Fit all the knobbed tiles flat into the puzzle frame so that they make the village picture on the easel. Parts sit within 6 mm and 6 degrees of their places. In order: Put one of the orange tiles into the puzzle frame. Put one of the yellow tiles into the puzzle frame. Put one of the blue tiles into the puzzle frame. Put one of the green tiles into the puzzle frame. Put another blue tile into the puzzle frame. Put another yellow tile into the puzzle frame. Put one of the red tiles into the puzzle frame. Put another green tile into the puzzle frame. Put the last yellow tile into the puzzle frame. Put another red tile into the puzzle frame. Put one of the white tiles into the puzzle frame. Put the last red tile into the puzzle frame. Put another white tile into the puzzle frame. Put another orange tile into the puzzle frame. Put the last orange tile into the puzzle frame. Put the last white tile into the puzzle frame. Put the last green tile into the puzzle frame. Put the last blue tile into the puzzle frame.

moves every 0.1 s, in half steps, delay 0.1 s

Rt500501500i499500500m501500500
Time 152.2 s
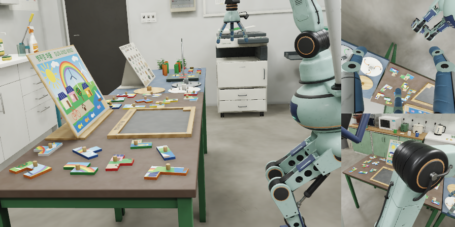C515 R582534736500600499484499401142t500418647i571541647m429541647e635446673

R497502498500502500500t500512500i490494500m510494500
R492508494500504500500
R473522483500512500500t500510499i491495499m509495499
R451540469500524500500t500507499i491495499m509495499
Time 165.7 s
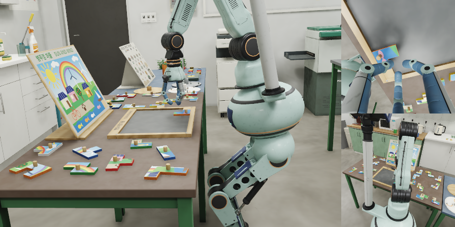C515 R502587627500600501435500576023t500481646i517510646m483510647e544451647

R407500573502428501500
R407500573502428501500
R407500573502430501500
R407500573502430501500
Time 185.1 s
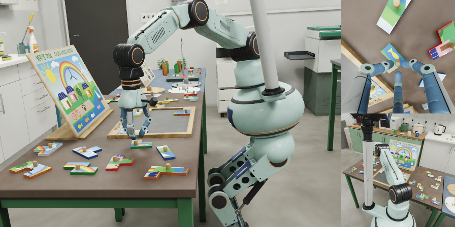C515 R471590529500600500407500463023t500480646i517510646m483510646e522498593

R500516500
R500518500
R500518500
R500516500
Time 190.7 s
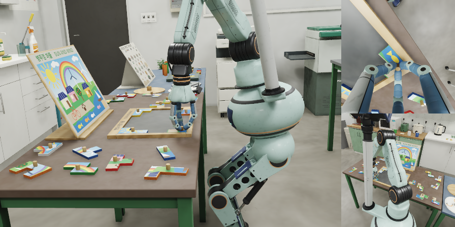C515 R509594557497600501526502404010t500487647i511506646m487507647e537467609

hold
Rm498501500
R500498500
R500486500
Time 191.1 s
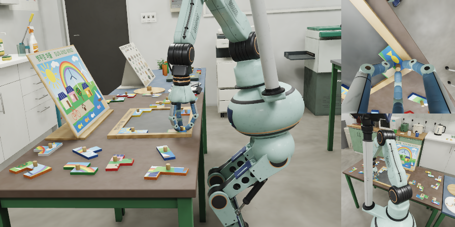C515 R509594557497600501526502404023t500480647i516510646m483510647e537467609

R500474500500502500500
R498470496500508500500
R497472488500516500500
R491482469500538500500
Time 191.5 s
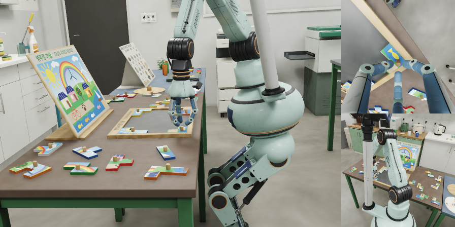C515 R509588556497600501522502402023t500480647i517510646m483510647e539465611

R487494453500560497500
R482500440500576497500
R478502432498584499500
R477502429498584499500
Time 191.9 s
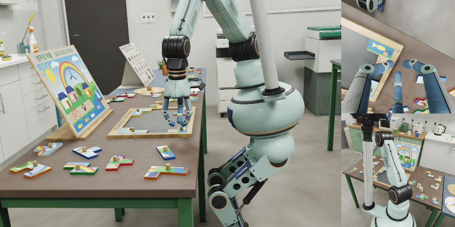C515 R506587547498600502482502402023t500480647i517510646m483510647e538469606

R478500428497584500500
R477500429497584500500
R477500429497586500500
R477500429497586500500
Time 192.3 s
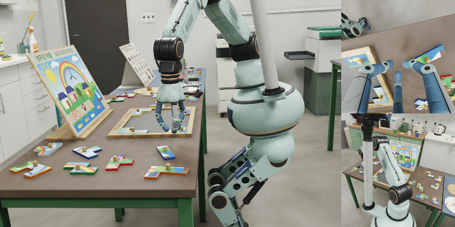C515 R500587529500600502421501439023t500480647i517510646m483510647e535479596

R479500430497586500500
R481502437496578502500
R484502447496568502500
R490508466497546500500
